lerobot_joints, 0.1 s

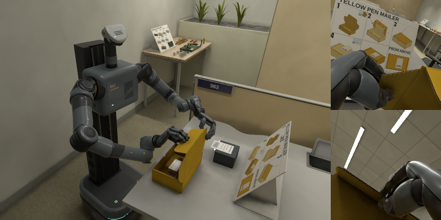R joints 61 50 -96 101 -67 -87 133, 589 -33 217, 98 20 -5, 5 1 100, 0, tips 17 39 123, 24 55 124, 6 56 125, -13 55 121. L joints 14 43 -23 121 26 -49 90, 613 129 161, 31 -76 -57, -93 -38 -1, 0, tips 17 -37 122, 24 -50 123, 6 -52 124, -13 -54 120. Torso joints 548. Base. Camera 1045 -814 875, -52 70 -49, 78 62 5
{"right_j1.pos": 61.0, "right_j2.pos": 49.8, "right_j3.pos": -96.0, "right_j4.pos": 100.5, "right_j5.pos": -67.3, "right_j6.pos": -86.7, "right_j7.pos": 133.3, "right_grip.pos": 0, "right_thumb_x.pos": 16.5, "right_thumb_y.pos": 39.3, "right_thumb_z.pos": 123.1, "right_index_x.pos": 24.2, "right_index_y.pos": 55.2, "right_index_z.pos": 124.4, "right_middle_x.pos": 5.6, "right_middle_y.pos": 55.7, "right_middle_z.pos": 124.8, "right_ring_x.pos": -13.3, "right_ring_y.pos": 55.3, "right_ring_z.pos": 121.5, "left_j1.pos": 13.7, "left_j2.pos": 43.3, "left_j3.pos": -23.1, "left_j4.pos": 121.2, "left_j5.pos": 26.4, "left_j6.pos": -48.7, "left_j7.pos": 89.9, "left_grip.pos": 0, "left_thumb_x.pos": 16.9, "left_thumb_y.pos": -37.4, "left_thumb_z.pos": 122.2, "left_index_x.pos": 23.8, "left_index_y.pos": -50.4, "left_index_z.pos": 123.3, "left_middle_x.pos": 5.6, "left_middle_y.pos": -52.2, "left_middle_z.pos": 124.2, "left_ring_x.pos": -13.2, "left_ring_y.pos": -54.1, "left_ring_z.pos": 120.5, "t1.pos": 548.0, "forward.pos": 0.0, "left.pos": 0.0, "turn_left.pos": 0.0}

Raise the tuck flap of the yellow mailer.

{"right_j1.pos": 61.1, "right_j2.pos": 51.1, "right_j3.pos": -95.5, "right_j4.pos": 103.0, "right_j5.pos": -65.0, "right_j6.pos": -85.1, "right_j7.pos": 131.9, "right_grip.pos": 1, "right_thumb_x.pos": 16.5, "right_thumb_y.pos": 37.7, "right_thumb_z.pos": 123.1, "right_index_x.pos": 24.2, "right_index_y.pos": 56.1, "right_index_z.pos": 124.4, "right_middle_x.pos": 5.6, "right_middle_y.pos": 56.4, "right_middle_z.pos": 124.6, "right_ring_x.pos": -13.3, "right_ring_y.pos": 56.3, "right_ring_z.pos": 121.3, "left_j1.pos": 13.8, "left_j2.pos": 43.4, "left_j3.pos": -23.0, "left_j4.pos": 121.3, "left_j5.pos": 26.6, "left_j6.pos": -48.9, "left_j7.pos": 90.0, "left_grip.pos": 0, "left_thumb_x.pos": 21.4, "left_thumb_y.pos": -62.7, "left_thumb_z.pos": 111.0, "left_index_x.pos": 22.7, "left_index_y.pos": -37.3, "left_index_z.pos": 116.8, "left_middle_x.pos": 5.6, "left_middle_y.pos": -43.4, "left_middle_z.pos": 119.5, "left_ring_x.pos": -13.2, "left_ring_y.pos": -49.6, "left_ring_z.pos": 118.7, "t1.pos": 547.9, "forward.pos": 0.0, "left.pos": 0.0, "turn_left.pos": 0.0}
